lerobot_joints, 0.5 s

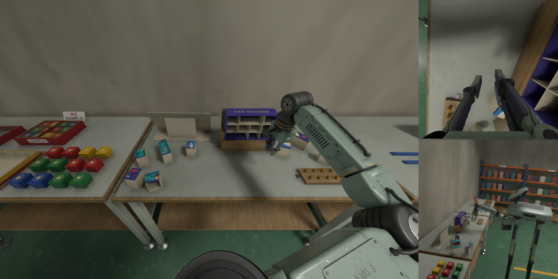R joints 66 91 -72 95 90 -99 92, 754 -171 120, 14 3 -99, 88 44 14, 26. Torso joints 616. Base. Head 11 39. Camera 240 17 557, 76 15 -63, 20 -98 0
{"j1.pos": 66.1, "j2.pos": 91.3, "j3.pos": -72.3, "j4.pos": 94.7, "j5.pos": 90.4, "j6.pos": -99.4, "j7.pos": 92.2, "grip.pos": 22, "t1.pos": 616.3, "forward.pos": 0.0, "left.pos": 0.0, "turn_left.pos": 0.0, "pan.pos": 11.3, "tilt.pos": 38.9}

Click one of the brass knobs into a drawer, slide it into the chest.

{"j1.pos": 68.1, "j2.pos": 91.5, "j3.pos": -76.2, "j4.pos": 73.0, "j5.pos": 87.7, "j6.pos": -102.5, "j7.pos": 62.8, "grip.pos": 22, "t1.pos": 621.3, "forward.pos": 0.0, "left.pos": 0.0, "turn_left.pos": 0.0, "pan.pos": 11.2, "tilt.pos": 38.9}
